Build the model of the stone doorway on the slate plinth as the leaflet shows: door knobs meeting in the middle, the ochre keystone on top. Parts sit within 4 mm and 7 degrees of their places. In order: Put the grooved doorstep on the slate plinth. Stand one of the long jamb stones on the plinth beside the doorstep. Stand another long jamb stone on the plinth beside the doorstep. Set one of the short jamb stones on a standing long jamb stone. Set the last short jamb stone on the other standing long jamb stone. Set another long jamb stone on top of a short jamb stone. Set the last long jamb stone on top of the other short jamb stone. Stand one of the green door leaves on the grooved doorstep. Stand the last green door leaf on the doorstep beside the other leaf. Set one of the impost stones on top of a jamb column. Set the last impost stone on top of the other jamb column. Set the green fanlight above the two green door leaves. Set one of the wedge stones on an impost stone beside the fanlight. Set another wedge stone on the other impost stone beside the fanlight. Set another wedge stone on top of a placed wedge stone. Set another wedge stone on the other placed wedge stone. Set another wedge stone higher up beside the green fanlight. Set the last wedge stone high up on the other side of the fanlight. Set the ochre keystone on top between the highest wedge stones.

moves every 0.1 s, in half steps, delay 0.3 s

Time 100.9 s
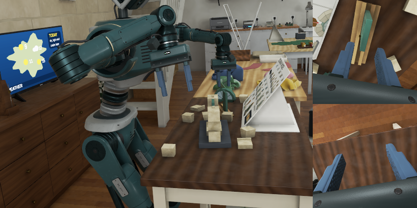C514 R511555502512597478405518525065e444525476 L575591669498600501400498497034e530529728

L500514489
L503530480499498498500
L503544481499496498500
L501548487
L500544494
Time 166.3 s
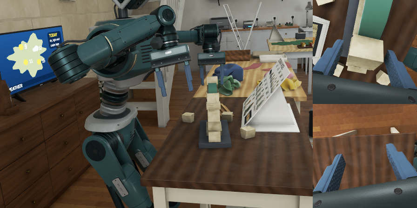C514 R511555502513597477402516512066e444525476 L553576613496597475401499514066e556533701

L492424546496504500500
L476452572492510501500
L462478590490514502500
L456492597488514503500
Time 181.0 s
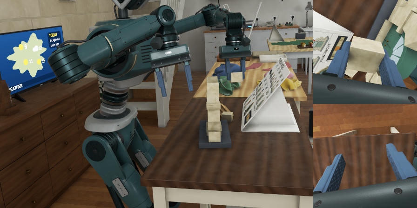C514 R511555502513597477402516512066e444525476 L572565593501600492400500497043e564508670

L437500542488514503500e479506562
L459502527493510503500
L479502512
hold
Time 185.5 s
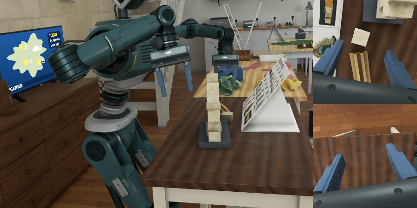C514 R511555502513597477402516512066e444525476 L572586642492598480405499531066e542525719

L508562514501506497500
L505534507
L503514501
L500502500500500500500
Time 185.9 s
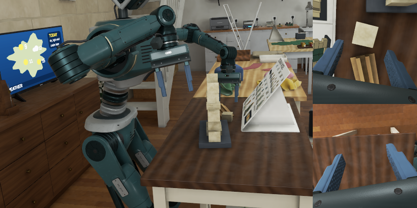C514 R511555502513597477402516512066e444525476 L574606646491598481407499537066e543531718

hold
hold
L500500500
L499502498
L496512489
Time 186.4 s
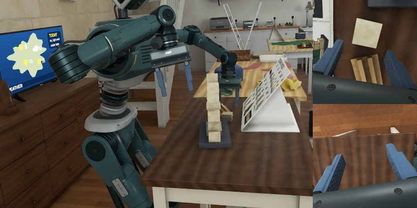C514 R511555502513597477402516512066e444525476 L575611647492598482407499538066e543532718

L491524478
L491536476
L494542479500498500500
L494542485
L496536491
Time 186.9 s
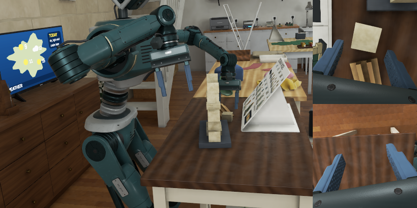C514 R511555502513597477402516512066e444525476 L574613644492598482407499538066e545533716

L499522496
hold
hold
L500498500500500500469
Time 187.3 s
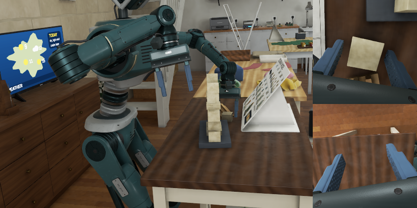C514 R511555502513597477402516512066e444525476 L573621641492598482407499537066e547537713

L500500500
hold
hold
hold
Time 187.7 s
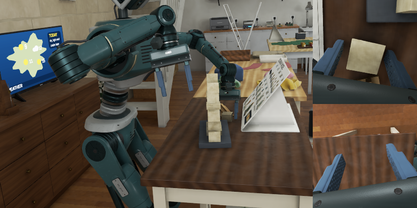C514 R511555502513597477402516512066e444525476 L573622641492598482407499537061e547537713

hold
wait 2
L499482498
L499460496
L496430491504498499500
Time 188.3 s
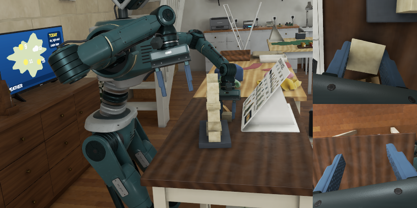C514 R511555502513597477402516512066e444525476 L573623641492598482407499537043e547537713

L494408485507498497500e504458500
L492394480509496496500
L489390477511494496500
L489392477511494496500
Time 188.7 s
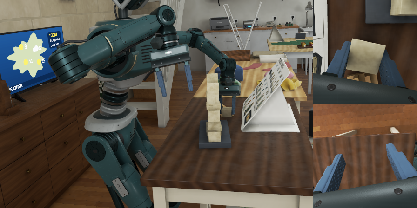C514 R511555502513597477402516512066e444525476 L572615640492598483407499537043e547535714

L489394477512494497500
L488394475512494497500
L489394472512494497500e520444464
L489396472512492497500
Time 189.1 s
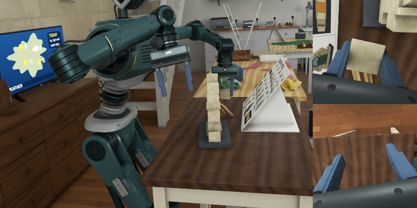C514 R511555502513597477402516512066e444525476 L570592635497599490406500533043e549525712

L485398467514492497500
L477408451514494497500
L470424434514494497500
L463448418514492497500e528446397
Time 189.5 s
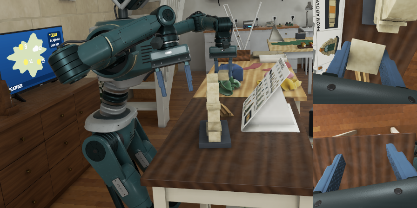C514 R511555502513597477402516512066e444525476 L568569630499600498404500528043e553515705

L460472408514492497500e524454385
L458490403512492497500e517464379
L457504401512494497500e509476376
L459522406512494497500e504490378
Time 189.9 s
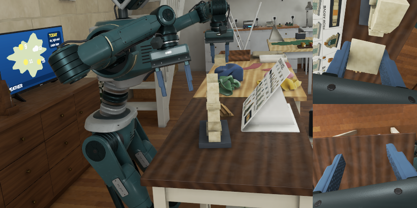C514 R511555502513596477402516512066e444525476 L562553617502600509403500523043e559503687

L464538420512492497500e499504389
L475546447510494498500e500514423
L489542477506496500500e501516459
L498526494
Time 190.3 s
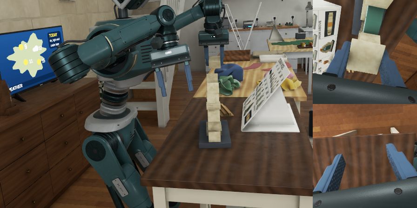C514 R511555502513597477402516512066e444525476 L553554597504598519402500518043e561498661

hold
hold
hold
L501510502502500499500
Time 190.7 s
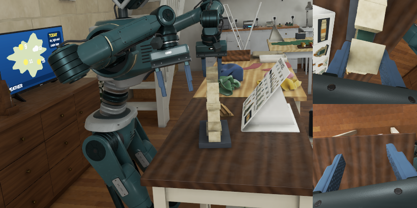C514 R511555502513597477402516512066e444524476 L550562589504597525401500514043e561500650

L501522504502498499500
L500528504
L499526503
L500522500
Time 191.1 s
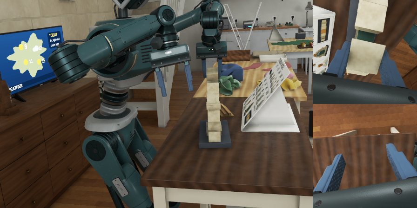C514 R511555502513597477402516512066e444524476 L550563590504597525401500514043e561501650

L500518500
L500512500
L500508500
L500504500
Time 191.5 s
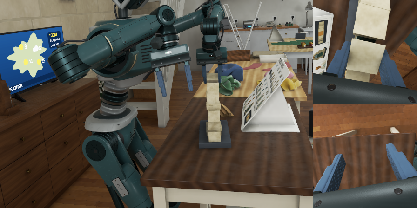C514 R511555502513597477402516512066e444524476 L550568590504597525401500513043e562503650

hold
hold
L500500500500500500523
hold
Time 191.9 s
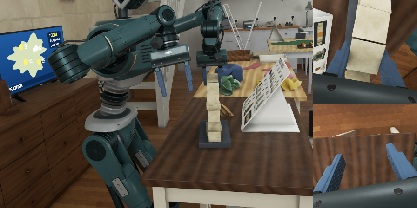C514 R511555502513597477402516512066e444524476 L550570590504597525401500513043e563505649

hold
hold
L499496498
L500482496
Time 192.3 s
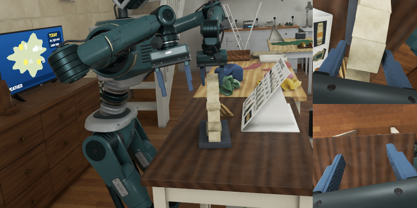C514 R511555502513597477402516512066e444524476 L550570590504597525401500513061e563505649

L499462492
L503436497497498499500
L512422508496494500508e489460526
L530442544492488501500e496472566
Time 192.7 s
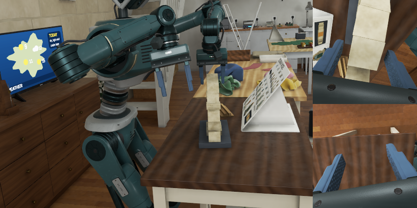C514 R511555502513597477402516512066e444524476 L550567590504597525401500513066e562504649

L543476578488482503500e505496606
L551498598487480501500e504512625
L552502600487480501500e494518627
L551502598487480499500e484522622
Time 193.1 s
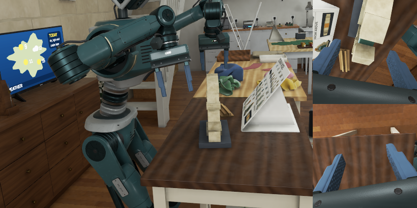C514 R511556502513597477402516512066e444525476 L554555595502598521400501507074e561498655

L553500597487480499500e474524620
L553500597487480499500e466526610
L553500597487480499500e459528604
L553500597488480498500e456532595
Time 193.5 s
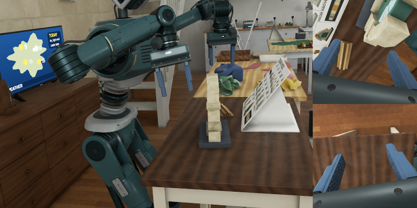C514 R511555502513597477402516512066e444525476 L565555616500599511400501493074e560501682

L553500597488480496500e450530586
L553500597488480496500e448528576
L553498597488480496500
L554500599488480496500
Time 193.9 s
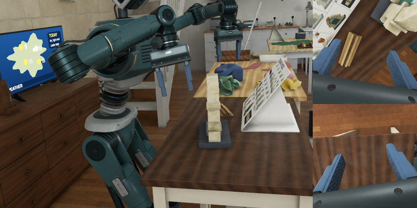C514 R511555502513597477402516512066e444525476 L576555636500600500402500478074e552507704

L553500597487480494500
L555504597489480494500
L555510597489480494500
L554526595486480492500
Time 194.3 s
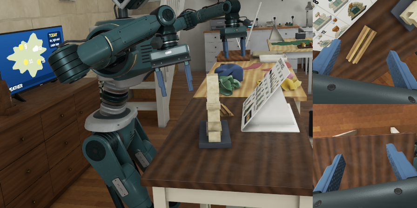C514 R511555502513597477402516512066e444525476 L587555657503599490407499464074e541514719

L550542590486478492500
L547558582488478492500
L544570573488480492500
L540580568490480491500
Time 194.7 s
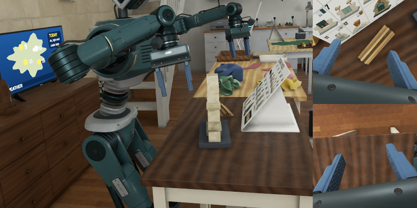C514 R511555502513597477402516512066e444525476 L598559677510598482413499451074e532519727

L538584565490480491500
L538586565489480489500
L537586563489480489500
L537584563489480489500
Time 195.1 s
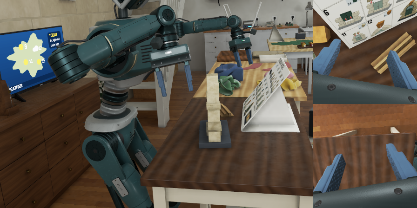C514 R511555502513597477402516512066e444525476 L607574692518595476421499439074e526524730

L537584563489480489500e511510496
L537584563489480489500e520510490
L536580559491480488500
L529564547494484491500
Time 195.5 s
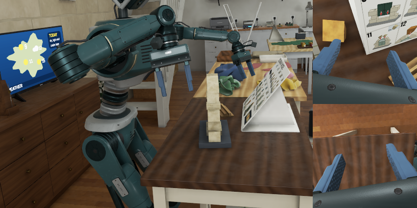C514 R511555502513597477402516512066e444525476 L615592706529591471430499428074e525528731

L521544531496490495500
L511522513497494497500
L503506503499498498500
hold
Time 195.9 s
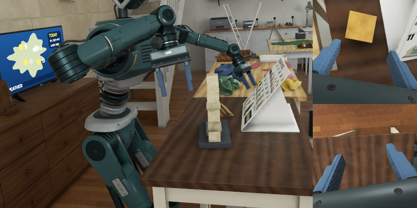C514 R511555502513597477402516512066e443524476 L621607717538588471440499420074e530531728

hold
hold
hold
L512504493
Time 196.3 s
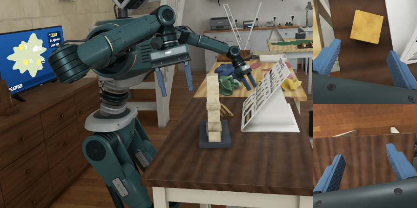C514 R511555502513597477402516512066e444524476 L622609718539587471441499419074e531532727

L525510486
L532520479
L531528479
L527534481
L520538486
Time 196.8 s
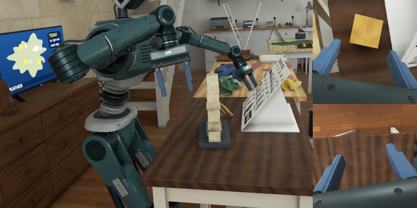C514 R511555502513597477402516512066e444524476 L625609717539587470441499419074e534533726

L517534489
L514528492
L509516494
hold
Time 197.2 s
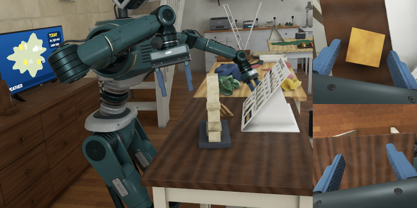C514 R511555502513597477402516512066e444524476 L630616713539587470441499420074e541538720

hold
L500498500502498499467
hold
L500500500500500500500
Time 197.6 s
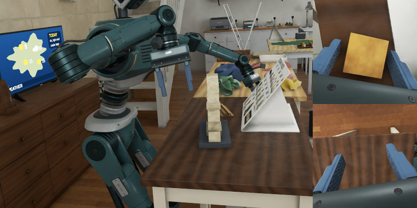C514 R511555502513597477402516512066e444524476 L632620712539587470441499419074e543541717

L500502500
hold
hold
hold
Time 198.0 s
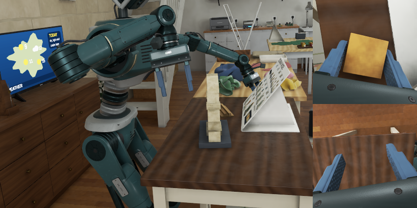C514 R511555502513597477402516512066e444524476 L632620712540587471441500419051e543540717

hold
L500484500
L500460500500502500500
L500424500499508498500e486458520
L497398499499512498500
L497384499498516501500
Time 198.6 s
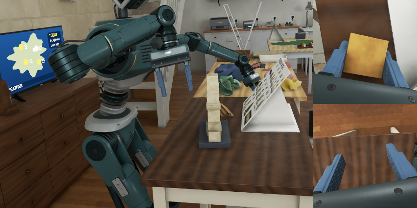C514 R511555502513597477402516512066e444524476 L632619712539587471441500419050e543540717

L497386499498516501500
L499386498500518500500
L499386496500518500500
L499384496500518500500e506460493
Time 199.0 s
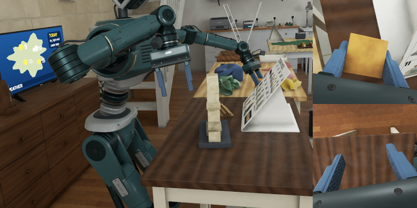C514 R511555502513597477402516512066e444524476 L632600712538587468435500424050e539531722

L499384496500518500500
L493386488500520500500
L483396474500520500500
L466414451500522500500
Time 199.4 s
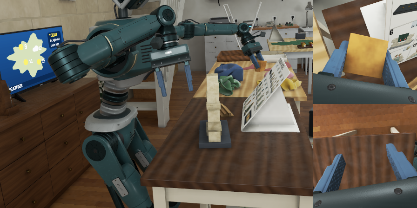C514 R511555502513597477402516512066e444525476 L632576711533587463426500433050e539524722

L450438427500522500500
L440464412500522500500
L436486407500520500500e465504527
L432498404498518501500e470506522
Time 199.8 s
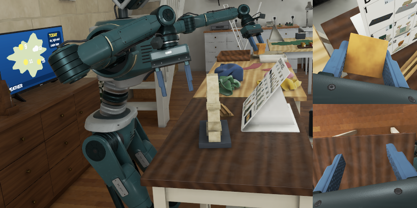C514 R512555502513597477402516512066e444525476 L628554706527587459417500444050e538518722

L432500402498518501500e474502517
L431502400498518501500
L432500402498518501500
L432500402498518501500
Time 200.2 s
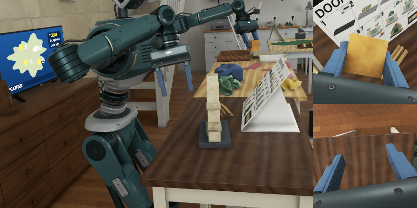C514 R511555502513597477402516512066e444524476 L615550687522587456410501457050e531518727

L432500402498518501500
L431500400499518503500
L431500400499520503500
L433502401498518501500
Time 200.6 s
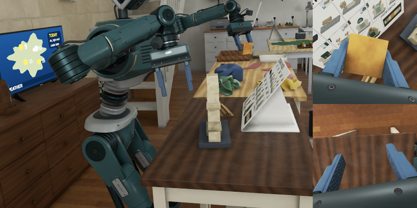C514 R511555502513597477402516512066e444525476 L601550667516587454405500468050e528519729

L432502404498518501500e523482482
L432502404498518501500e529476476
L432502404500518500500e537478468
L433506406500518500500e540480465
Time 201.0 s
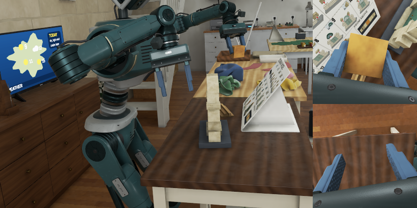C514 R511555502513597477402516512066e444525476 L587550647509587452402500481050e531518727

L433508406498518501500e543472455
L432512404498518501500
L433512406498518501500
L434512408498518501500
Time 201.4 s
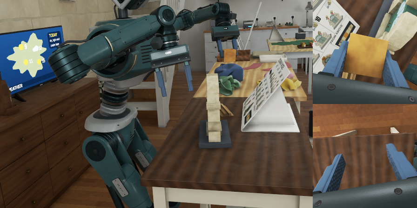C514 R511555502513597477402516512066e444525476 L573551627503587452400500494050e538513721

L438510413498518501500
L449508430500514500500e536478439
L466506451500508500500e523482454
L485502478498504501500e509492475
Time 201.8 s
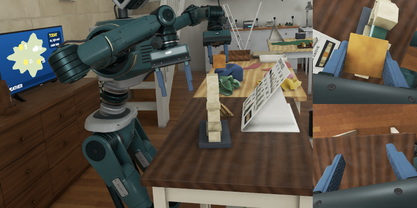C514 R511555502513597477402516512066e444525476 L559553607497587451400500507050e549508708

L495500493
hold
hold
L503514501
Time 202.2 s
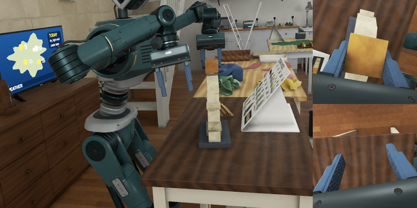C514 R511555502513597477402516512066e444525476 L551555596493587452401500514050e554504698

L503528501502498499500
L503536501
L500536500
L501532502
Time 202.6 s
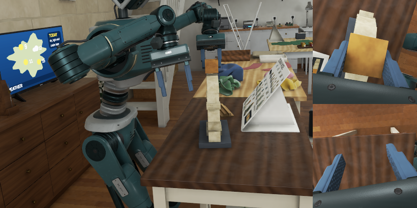C514 R511555502513597477402516512066e444525476 L551556596493587451401500514050e554505698

L501522502
L500514500
L500512500
hold
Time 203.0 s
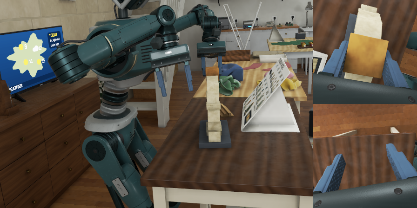C514 R511555502513597477402516512066e444525476 L551564596493587452401500514050e556508698

hold
hold
L500500500500500500522
hold
